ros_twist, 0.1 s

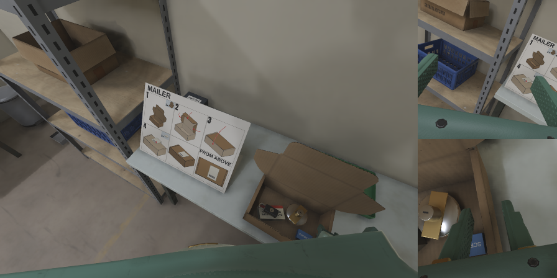R 160 -381 73, 50 -36 -79, -61 -79 -2, 34. L 196 492 326, 98 -16 -10, -15 -99 6, 110. Base. Camera 102 -7 693, 58 -6 -81, -10 -100 0

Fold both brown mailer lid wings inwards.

right_twist: {linear: {x: 0.041, y: -0.043, z: 0.097}, angular: {x: 0.00, y: 0.00, z: 0.00}}
right_gripper: {position: 0.034}
left_twist: {linear: {x: 0.000, y: 0.000, z: 0.000}, angular: {x: 0.00, y: 0.00, z: 0.00}}
left_gripper: {position: 0.110}
cmd_vel: {linear: {x: 0.000, y: 0.000}, angular: {z: 0.00}}
